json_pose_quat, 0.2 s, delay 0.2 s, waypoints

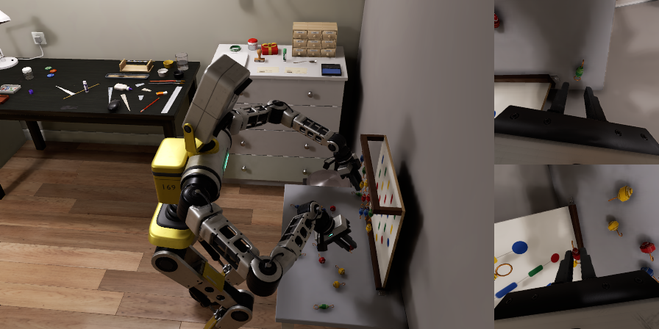R 536 -137 120, 69 5 -73, -73 -2 -69, 14. L 609 256 58, 52 -21 -83, 38 93 0, 30. Base. Camera 333 -1134 1205, -10 79 -61, 99 11 -3
{"right": {"position": [0.536, -0.137, 0.120], "rotation": [0.276, -0.670, 0.644, -0.247], "gripper": 0.014}, "left": {"position": [0.609, 0.256, 0.058], "rotation": [0.287, 0.184, 0.938, -0.058], "gripper": 0.030}, "base": [0.000, 0.000, 0.000]}

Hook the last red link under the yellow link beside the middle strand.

{"right": {"position": [0.533, -0.114, 0.123], "rotation": [0.267, -0.711, 0.585, -0.287], "gripper": 0.009}, "left": {"position": [0.609, 0.255, 0.059], "rotation": [0.288, 0.184, 0.938, -0.057]}, "base": [0.000, 0.000, -0.001]}
